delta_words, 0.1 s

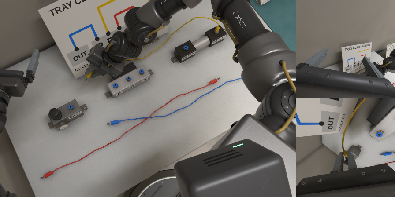R -195 968 433, -62 78 -7, 76 57 -31, 13. L -351 723 378, 6 27 96, 100 1 -7, 110. Camera 1119, 0 94 33, 100 0 0

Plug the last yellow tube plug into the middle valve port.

R right 34 up 13 away 7 tipaway 17 ccw 11 tipleft 2 close 13 L right 0
